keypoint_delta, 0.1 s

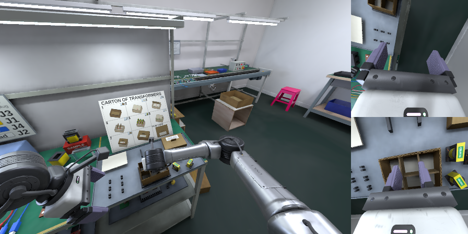R -121 536 376, -22 84 49, 91 0 41, 40. L -217 356 154, 33 91 25, 49 6 -87, 94. Base. Camera 610, 0 55 83, 100 0 0

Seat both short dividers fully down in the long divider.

R500496500500501500500501500 L500500499 B500500500
